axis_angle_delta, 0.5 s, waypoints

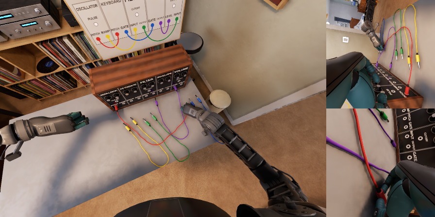R 467 -193 861, 56 -24 -79, 41 91 1, 4, tips 17 33 106, 18 60 108, 6 43 74, -10 40 66. L 382 329 1078, 65 -10 -75, 14 99 -1, 14, tips 17 -27 107, 17 -67 108, 6 -43 75, -10 -40 66. Base. Head -5 68. Camera 217 -5 1516, 37 -3 -93, -8 -100 0

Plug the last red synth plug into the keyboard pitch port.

right position: -0.1 -0.2 -0.2; rotation: -0.66 0.73 -0.18 0.3; gripper: 0.0; thumb: 0.2 1.0 -0.6; index: 0.2 -1.1 -0.6; middle: 0.0 0.0 -0.3; ring: 0.0 0.0 -0.3
left position: 0.0 0.0 0.0; gripper: 1.4; thumb: 0.0 0.0 0.0; index: 0.0 0.0 0.1; middle: -0.1 0.0 -0.1; ring: 0.0 0.0 0.0
base: 0.0 0.0 0.0
